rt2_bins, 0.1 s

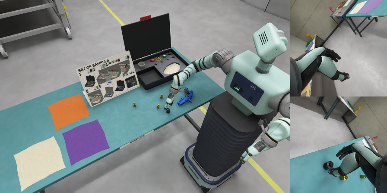R 362 -299 64, 1 -3 -100, 92 38 0, 43, tips 13 12 105, 18 67 105, 3 67 105. L 359 272 303, 0 0 -100, -100 0 0, 50, tips 13 -8 105, 18 -71 105, 4 -71 105. Base. Camera 969 376 1180, -34 -57 -75, -85 52 0

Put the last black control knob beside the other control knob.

0 128 128 124 128 128 128 120 128 128 128 128 128 128 128 128 128 128 128 128 128 128 128 97 128 128 128 128 128 128 128 128 128 128 128 128
